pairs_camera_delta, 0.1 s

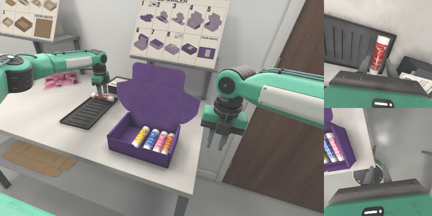R 161 111 500, -6 83 55, 95 21 -22, 24. L -338 -82 940, -7 83 55, 17 -53 83, 46. Base. Camera 521, 7 -83 -55

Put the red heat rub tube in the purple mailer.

R: position x=+0 y=+0 z=+0 | L: position x=-1 y=+19 z=+12 rotation rx=+0.1 ry=+0.0 rz=-0.1
